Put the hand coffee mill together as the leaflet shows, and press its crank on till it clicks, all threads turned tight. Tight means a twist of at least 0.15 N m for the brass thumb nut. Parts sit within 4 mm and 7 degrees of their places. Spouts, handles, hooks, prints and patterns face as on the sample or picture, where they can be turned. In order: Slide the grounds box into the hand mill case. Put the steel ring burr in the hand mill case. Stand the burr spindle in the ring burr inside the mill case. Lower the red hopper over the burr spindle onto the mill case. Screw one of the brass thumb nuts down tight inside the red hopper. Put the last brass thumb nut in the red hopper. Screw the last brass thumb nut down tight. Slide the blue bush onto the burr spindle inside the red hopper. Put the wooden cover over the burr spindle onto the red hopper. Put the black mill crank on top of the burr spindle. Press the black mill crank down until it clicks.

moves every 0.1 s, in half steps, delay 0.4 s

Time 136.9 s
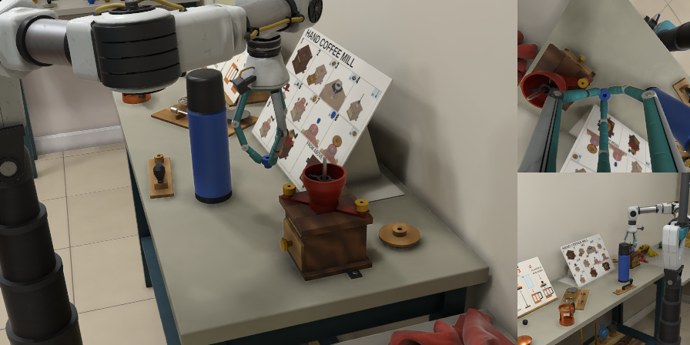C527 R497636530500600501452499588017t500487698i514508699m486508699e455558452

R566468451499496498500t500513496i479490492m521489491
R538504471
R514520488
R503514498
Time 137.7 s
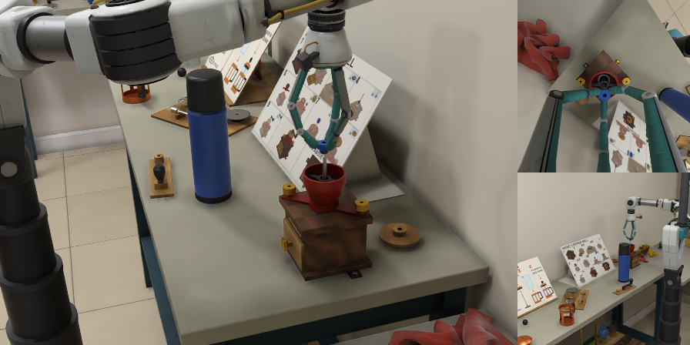C527 R520623514499600500448499585017t500487698i514508699m487508699e455555453

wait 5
Ri478490491m522490491
hold
hold
R494504502t500518493i471486486m529485486
R494510502t500520492i469485485m531484485
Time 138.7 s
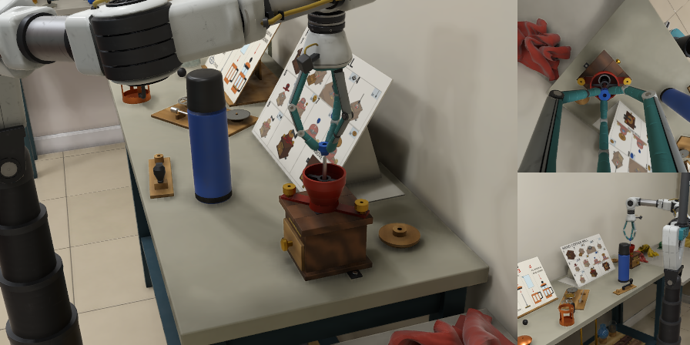C527 R520623514500600500448500586017t500487698i514508699m487508699e455556453

R494518502i468484485
R496524501t500519493
R497536502
R497546502
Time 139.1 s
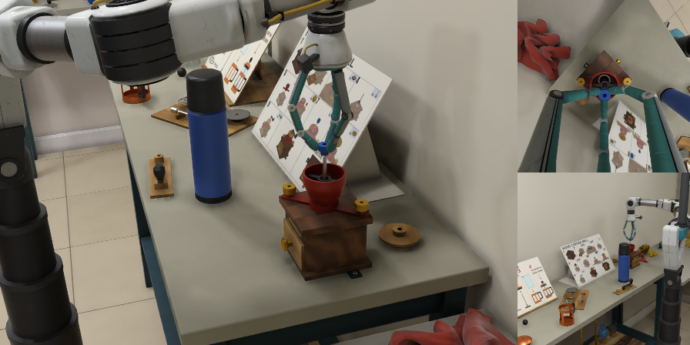C527 R520624514500600500448500585017t500487698i514508699m487508699e455556453

R497544502
R498536504
R497526502
R497520502
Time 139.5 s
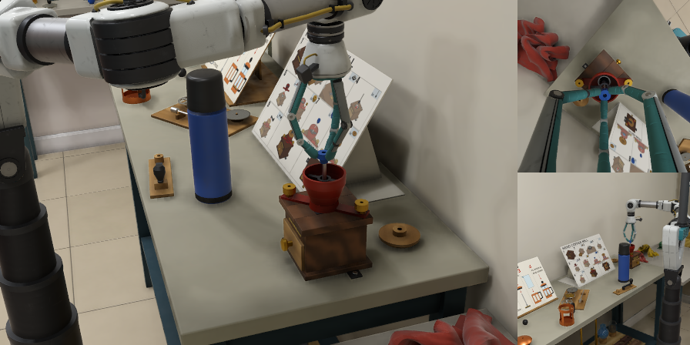C527 R520628514500600500448500586017t500488698i513509699m487508699e455557453

R497520502
R496522501i468485485m532484484e499502498
R496524501
R497524502
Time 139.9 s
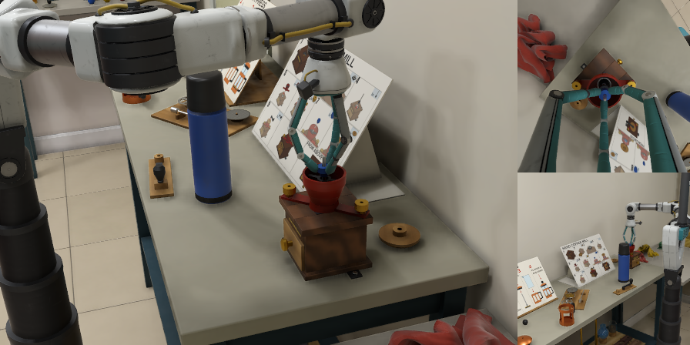C527 R520635514500600500448500586017t500488698i513509699m487508699e455559453

R497518502
Rm531486486
R496506501
R496498501
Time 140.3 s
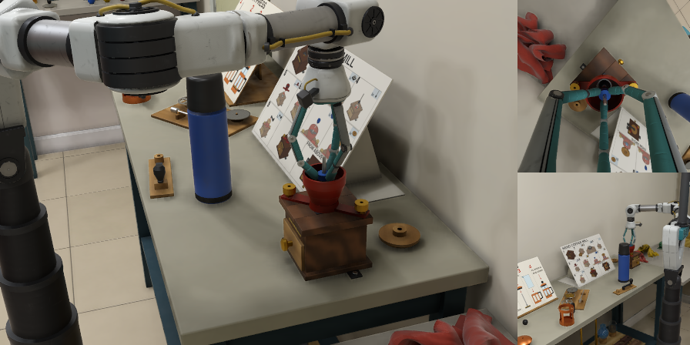C527 R520638514500600500448500586017t500487698i514508698m487508698e455559453

R496496501
hold
hold
hold
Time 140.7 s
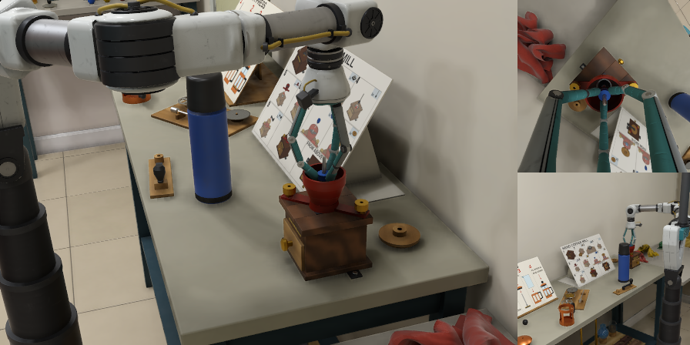C527 R520638514500600500448500586017t500487698i513508698m487508698e455559453

Rt500510497i483493494m517493494
R497498502t500499500i500500501m501500500
Ri501500500m499500500
Rt500499500i501501500m499500500
Rt500499500i501501500m499501500
Rt500498500i501501500m498501500
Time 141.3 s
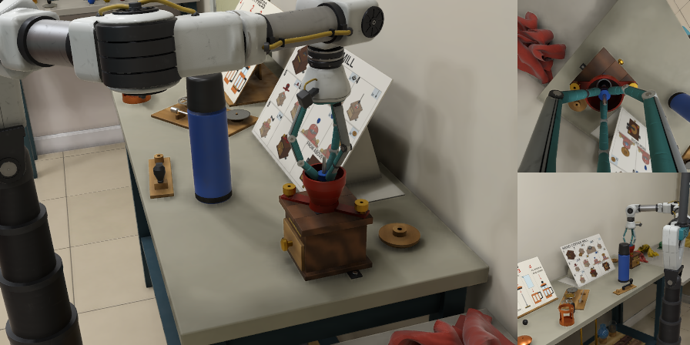C527 R520638514500600500448500586021t500485698i516509699m485509699e455559453

Rt500490500i507504500m493504500
Rt500491501
R496496501t500493501
Ri503502501m496502501
R496486501i503502501m496503501
R496470501t500497500i504502501m495503501
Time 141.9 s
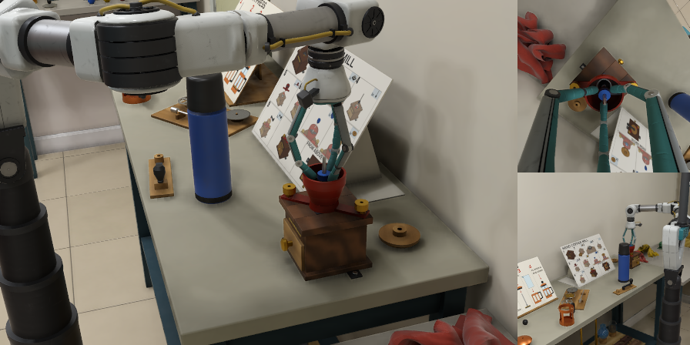C527 R520638514500600500448500586032t500478698i520511699m481511699e455559453

R496446501t500497501i504502501
R497424502
R513434508499480498500i499500500m500499500
R540472518499446498500t500501500m501499500
R567524529500414500500e543490555
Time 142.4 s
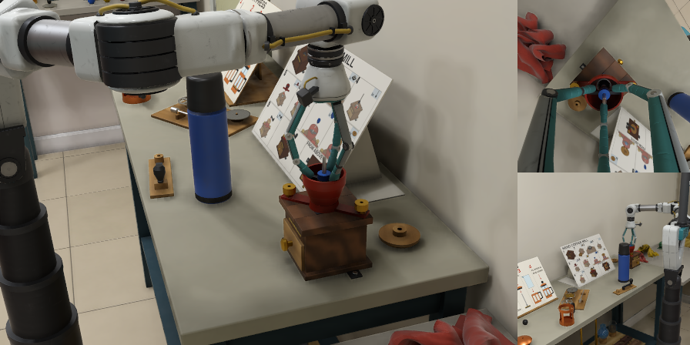C527 R520637514500600500448500585039t500474699i522513699m478513699e455559453

R584566536500396500500m501500500
R589590536500396500500m501500500
R592602531500406497500i493489498
R588608524499422498500i499492499
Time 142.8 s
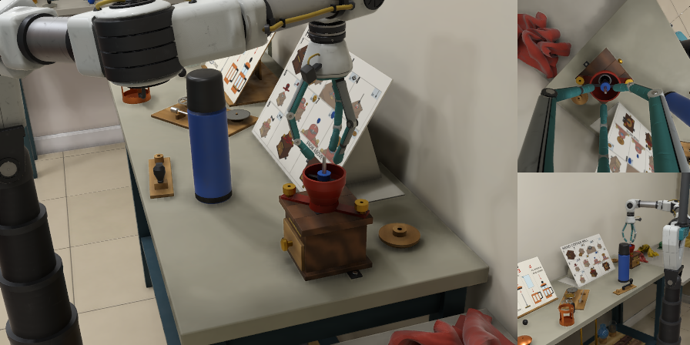C527 R522627515500600500440500580043t500473700i524514700m476514699e456556454

R585604524502440496500i494489498
R588610521501456494500i485477498
R592624516501472492500i479460499
R588632511i472440500
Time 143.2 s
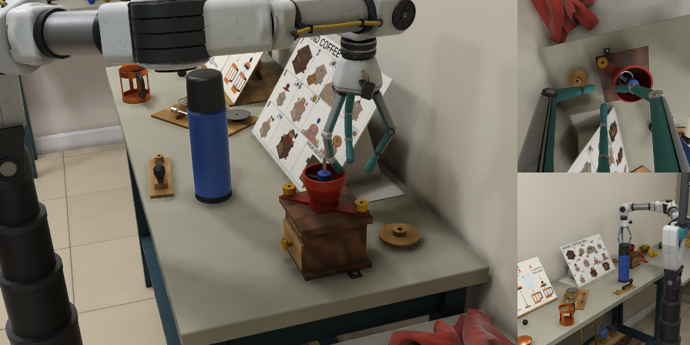C527 R537641521498600500405498531051t500473700i531528701m477513699e467559470

R588626497i458425499
R515510494501500502500t500488500i454420501m490506500
R508500487i446411501
Ri446408500
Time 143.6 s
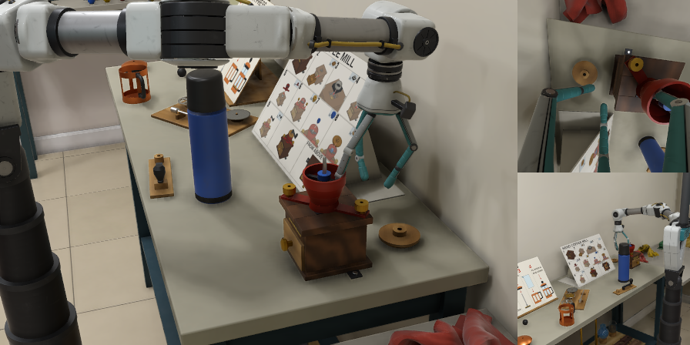C527 R544650526493600498401493510079t500473700i547569694m477513699e475564484

Ri456410496
hold
R526510509
R523510508
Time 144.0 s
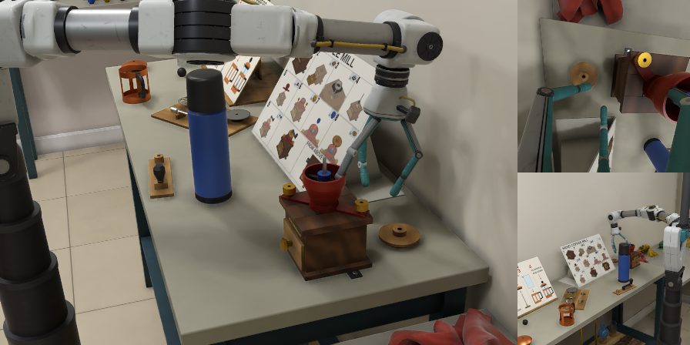C527 R544653526487599491402489516095t500463700i554571692m469518699e477567492

R521508509
R520508511
R520508511
R519508509
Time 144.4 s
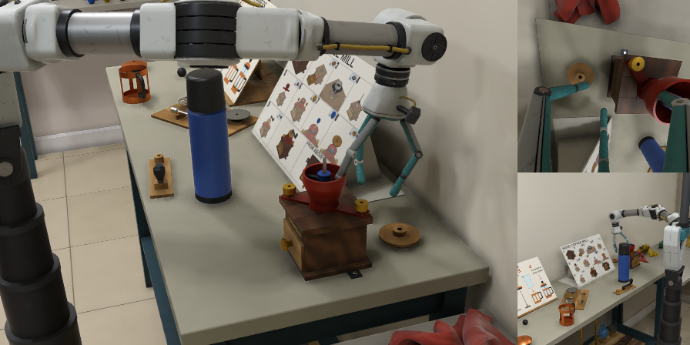C527 R543652525487599492402488514093t500461700i546568695m467519699e477565489

R517506507
R516506509
R516506509
R516506509
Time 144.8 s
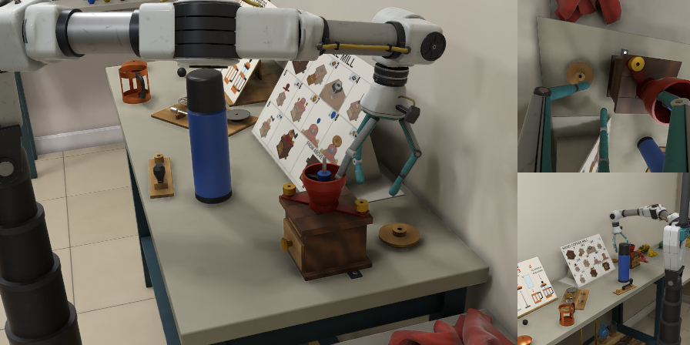C527 R543652525487599493401488513092t500461700i545567695m467519699e476565488

hold
hold
hold
R519508509
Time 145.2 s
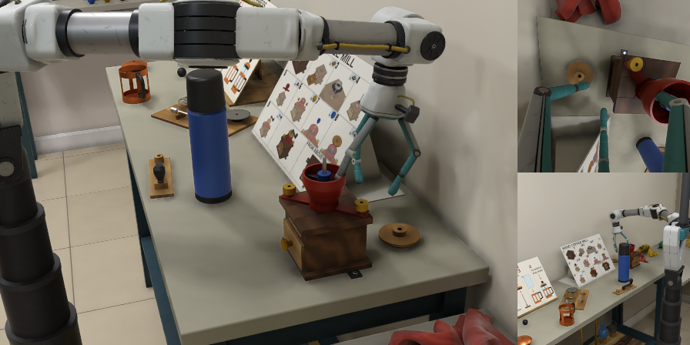C527 R542651524487599493401488512091t500461700i543566696m467519699e476564487

hold
hold
hold
hold
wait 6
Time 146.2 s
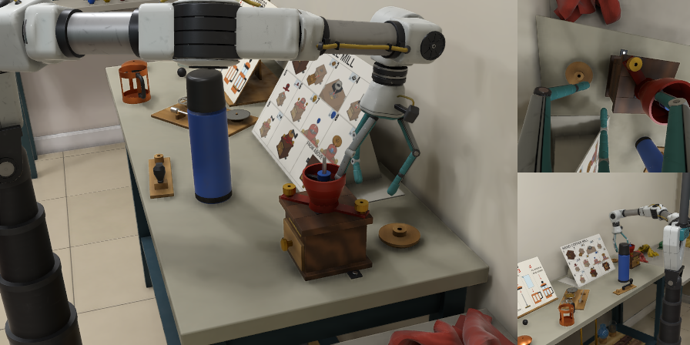C527 R542651524487599493401488511090t500461700i542565697m467519699e476564487

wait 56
R509504513t500487500i477422494m488507500
R501498519507500493500t500482500i482424496m484509500
R493494525505500494500t500480499i486427497m482510500
R488490525t500483499i489432498m484509500
R488488525504500495500t500483500i492439500m485509500
R490486524t500484500i495447501m485508500
